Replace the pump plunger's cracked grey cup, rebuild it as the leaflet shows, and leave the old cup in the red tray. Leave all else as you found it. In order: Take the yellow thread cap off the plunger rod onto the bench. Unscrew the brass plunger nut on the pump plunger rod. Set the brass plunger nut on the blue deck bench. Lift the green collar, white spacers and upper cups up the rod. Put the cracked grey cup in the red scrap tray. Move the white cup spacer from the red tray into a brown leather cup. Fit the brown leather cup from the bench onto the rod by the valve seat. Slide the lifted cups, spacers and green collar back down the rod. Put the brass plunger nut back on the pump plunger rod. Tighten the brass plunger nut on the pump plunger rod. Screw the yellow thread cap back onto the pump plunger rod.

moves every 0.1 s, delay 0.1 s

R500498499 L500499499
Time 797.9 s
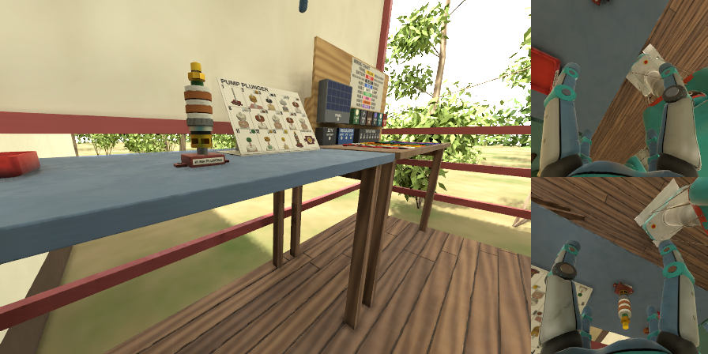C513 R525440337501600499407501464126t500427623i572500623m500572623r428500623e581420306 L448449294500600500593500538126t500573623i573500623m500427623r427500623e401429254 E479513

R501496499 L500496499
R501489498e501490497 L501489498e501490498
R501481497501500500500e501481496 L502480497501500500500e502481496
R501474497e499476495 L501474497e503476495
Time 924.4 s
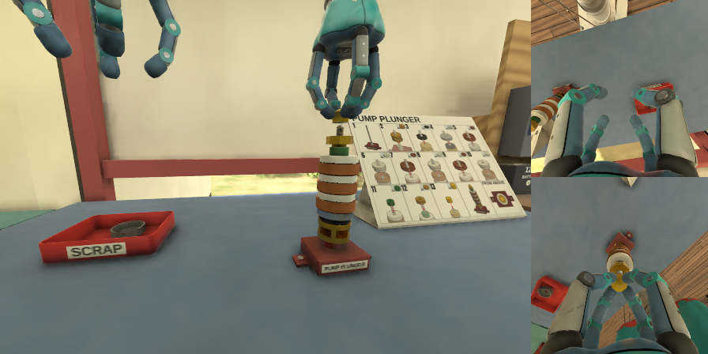C509 R527489317500600500504500400016t500485622i514500622m500515623r485500622e588438278 L466479294500600500425500434048t500530623i531500623m500469623r469500623e397446294 E508510

R501504499i490499495m498489495r511499495
R500504499i490499495m498489495r511499495
R499504499t500507497i490499495m498489495r511499495
R500504499i490499495m498489495r511499495
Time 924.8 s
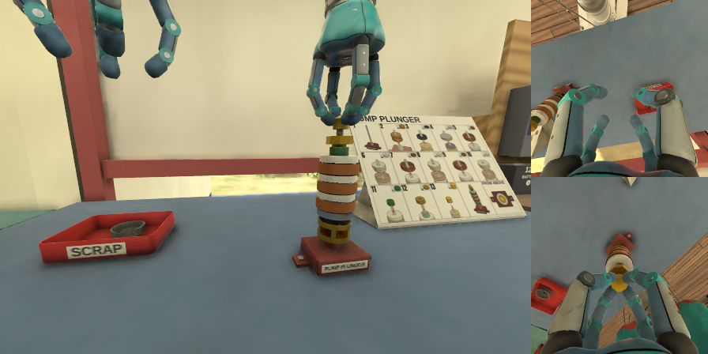C509 R527491317500600500504500400016t500485622i514500622m500515623r485500622e589439278 L466479294500600500425500434048t500530623i531500623m500469623r469500623e397446294 E508510

R500504499t500508496i489499494m498488494r511499494
R500506499t499509496i488499494m497487494r513499494
R500508499t499510495i486499493m497485493r514499493
R500509499t499512494i484499491m497483491r516499491
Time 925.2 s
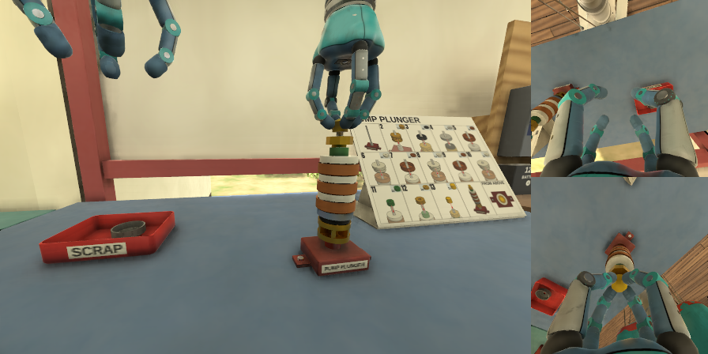C509 R527492317500600501504501400015t500485622i514500621m500514622r485500622e589439279 L466479294500600500425500434048t500530623i531500623m500469623r469500623e397446294 E508510

R500499500500500500500i484499491m497483491r516499491
R500498499i484500492m500482490r517500491
hold
hold
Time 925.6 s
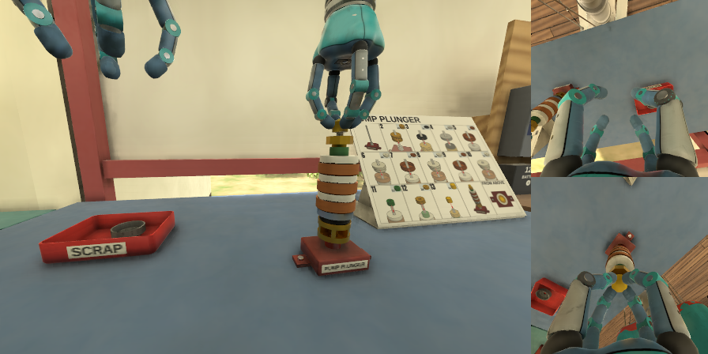C509 R527492317500600501504501400015t500486622i514500621m500514622r485500622e589439278 L466479294500600500425500434048t500530623i531500623m500469623r469500623e397446294 E508510

hold
hold
R500500499499500500500t500510495i486500493m500485492r515500493
R500500499499499500500t500504498i494500497m500493497r506500497
Rt500499500i501500500m500501500r499500500
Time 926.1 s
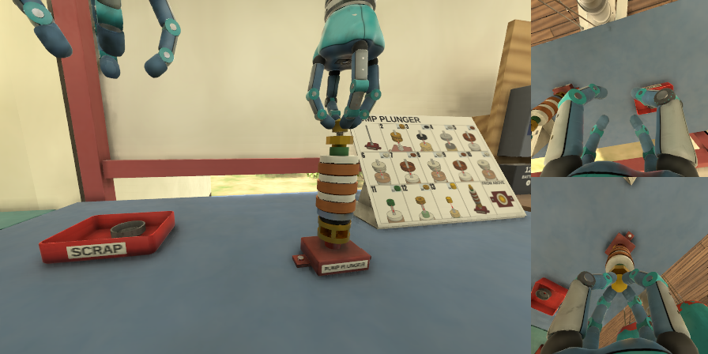C509 R527492317500600500504500400016t500485622i514500622m500514622r485500622e589439278 L466479294500600500425500434048t500530623i531500623m500469623r469500623e397446294 E508510

R500499499500500500500t500498500i502500500m500502500r498500500
R500494499t500497500i503500500m500503500r497500500
R500487499t500500499i500500499m500500499r500500499
R501477498t500497500i503500500m500503500r497500500
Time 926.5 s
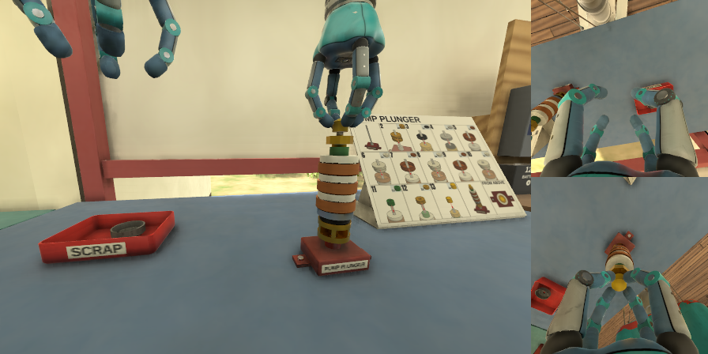C509 R527490317500600500504500400021t500483622i517500621m500517622r482500622e589438278 L466479294500600500425500434048t500530623i531500623m500469623r469500623e397446294 E508510

R504471498t500488500i513500501m500513500r488500500
R514475496t500479501i522500502m500521501r479500501
R526483494t500480501i521500502m500521501r479500501
R540491491
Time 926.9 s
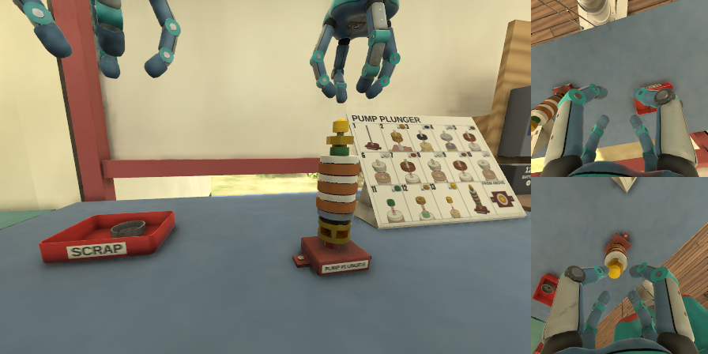C509 R533480316500600500504500400056t500464623i534500623m500534623r466500623e593435275 L466479294500600500425500434048t500530623i531500623m500469623r469500623e397446294 E508510

R549495489t500494500i508500500m500508500
R553497488
R553497488
R550497488
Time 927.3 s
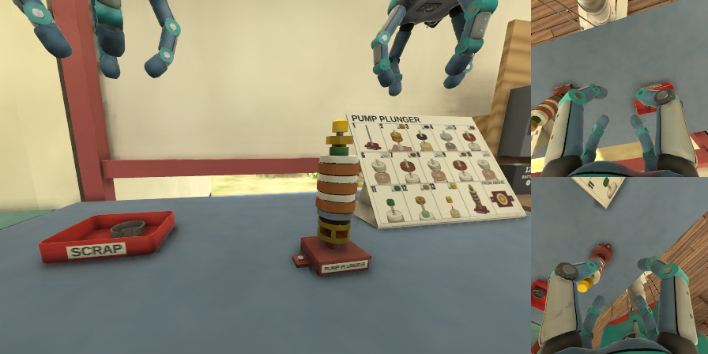C509 R555479311500600500504500400069t500459623i542500623m500541623r459500623e611437265 L466479294500600500425500434048t500530623i531500623m500469623r469500623e397446294 E508510

R545496489e529502475
R534497492
R522497495
R510499497
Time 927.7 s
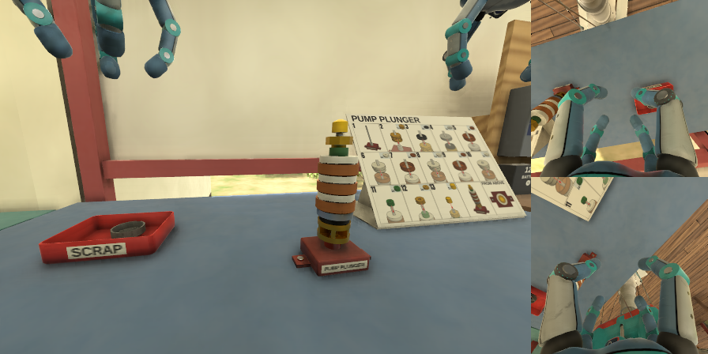C509 R571478308500600500504500400069t500458623i542500623m500541623r459500623e620438257 L466480294500600500425500434048t500530623i531500623m500469623r469500623e397446294 E508510

R503499499
hold
hold
hold
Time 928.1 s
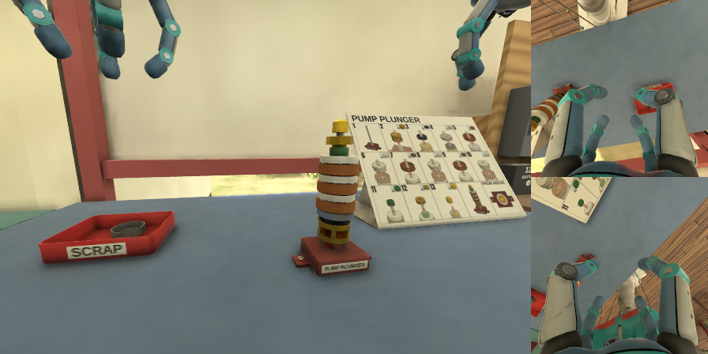C509 R571478308500600500504500400069t500458623i542500623m500541623r459500623e621438256 L466480294500600500425500434048t500530623i531500623m500469623r469500623e397446294 E508510

hold
hold
hold
hold
